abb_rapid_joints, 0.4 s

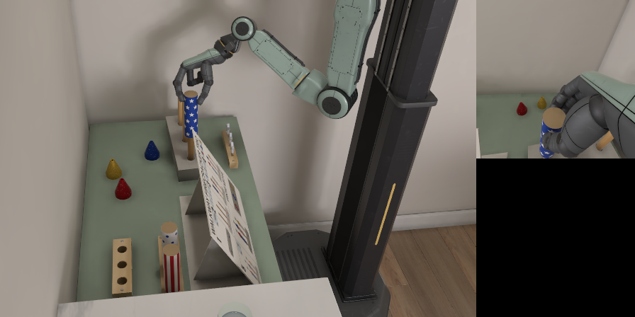R joints 38 -7 127 29 -85 4, 482 -131 284, 20 41 -89, 90 -44 0, 35, tips 19 29 148, 31 82 150, 8 83 150, -13 51 67. Torso joints 778. Base. Camera 645 1286 1195, -17 -76 -63, -98 18 5
MoveAbsJ [38.1,-7.2,126.8,29.0,-84.6,4.1], vmax, fine, tool0;
g_MoveTo 35.0;
Set_thumb [19.3,28.6,148.2];
Set_index [30.7,82.4,149.7];
Set_middle [8.1,82.9,149.8];
Set_ring [-13.3,51.3,67.3];
Set_torso [778.0];
Set_base [0.0,0.0,0.0];

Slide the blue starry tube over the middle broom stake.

MoveAbsJ [37.9,-9.7,120.7,29.4,-76.7,0.1], vmax, fine, tool0;
g_MoveTo 20.6;
Set_thumb [19.3,33.1,147.7];
Set_index [30.6,79.9,149.7];
Set_middle [8.1,80.4,149.3];
Set_ring [-13.3,50.9,67.6];
